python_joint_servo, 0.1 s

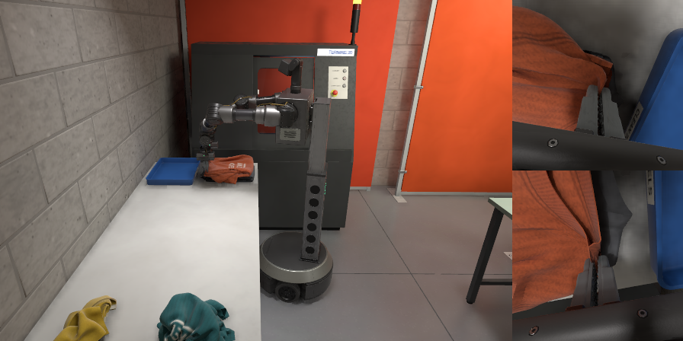R joints 88 -10 -131 44 -57 26 -132, 635 -58 73, 0 0 -100, 97 25 0, 4. L joints 93 10 -127 76 -54 11 83, 584 149 73, 0 0 -100, 97 24 0, 3. Torso joints 798. Base. Camera -222 2066 934, 22 -90 -39, -97 -24 1
right.servo_j([1.532, -0.166, -2.295, 0.764, -1.003, 0.460, -2.312])
right.gripper.move(0.004)
left.servo_j([1.621, 0.170, -2.225, 1.325, -0.945, 0.194, 1.444])
left.gripper.move(0.003)
torso.move(0.798)
base.move(0.000, 0.000, 0.000)

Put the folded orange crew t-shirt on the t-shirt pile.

right.servo_j([1.536, -0.156, -2.281, 0.777, -0.996, 0.442, -2.301])
right.gripper.move(0.030)
left.servo_j([1.625, 0.164, -2.224, 1.325, -0.953, 0.186, 1.458])
left.gripper.move(0.030)
